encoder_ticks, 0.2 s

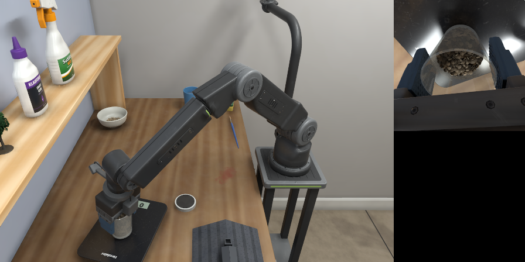R joints -35 44 78 -12 55 75, 492 249 81, 15 -10 -98, -55 -84 0, 66. Camera 296 791 698, 0 -83 -55, -100 0 0
1650,2551,2937,1915,2669,2898,66

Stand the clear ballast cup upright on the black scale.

1651,2552,2938,1915,2665,2898,53
